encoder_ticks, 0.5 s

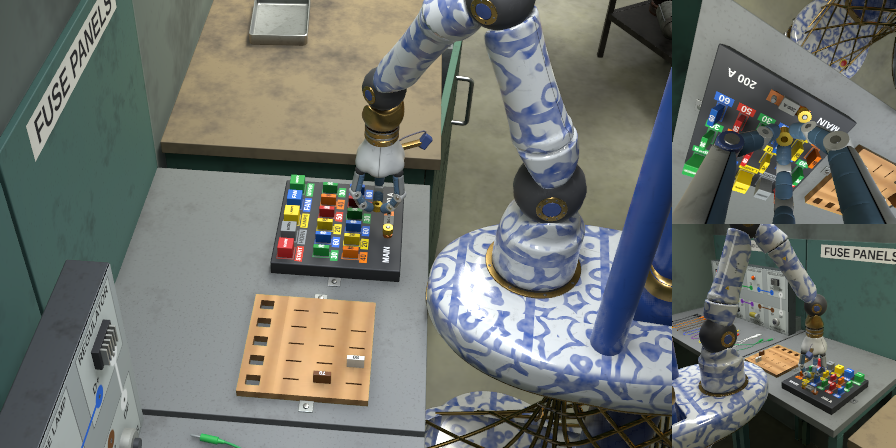R joints -5 15 -32 135 15 33 -134, 346 -122 90, 0 1 -100, -10 99 1, 14, tips 0 -13 147, 13 8 147, -14 8 146. Torso joints 518. Base. Camera 181 1155 1212, 14 -72 -68, -98 -20 1
1986,2218,1689,3589,2224,2421,522,14,0,-13,147,13,8,147,-14,8,146,518,0,0,2048

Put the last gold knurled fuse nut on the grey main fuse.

2072,2243,1701,3603,2253,2388,413,0,0,-5,142,3,0,141,-5,2,141,518,0,0,2048
